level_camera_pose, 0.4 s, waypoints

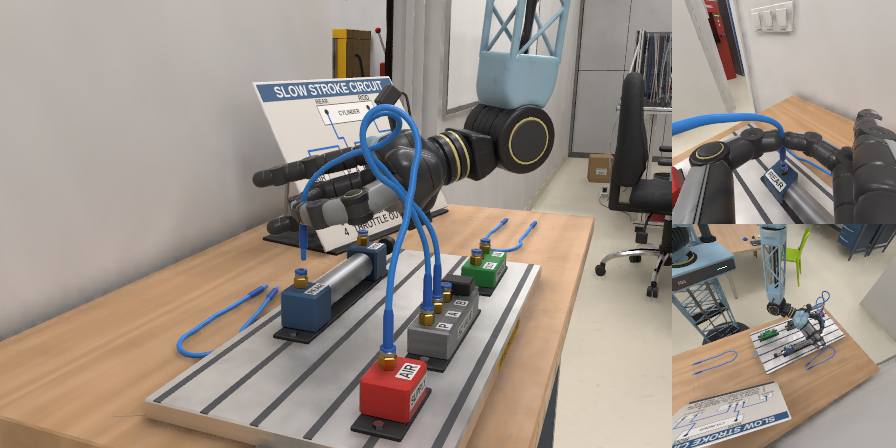R -43 169 721, -90 27 -34, -34 6 94, 0, tips 0 -13 158, 30 103 173, 0 7 159, -30 95 176. Base. Camera 319, 0 24 97, 100 0 0
R489542430410527466466506594000t500500500i500500500m500500500r500500500 B500500500

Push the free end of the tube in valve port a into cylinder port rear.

R489545430410527466466506594000t500514491i500505496m500478485
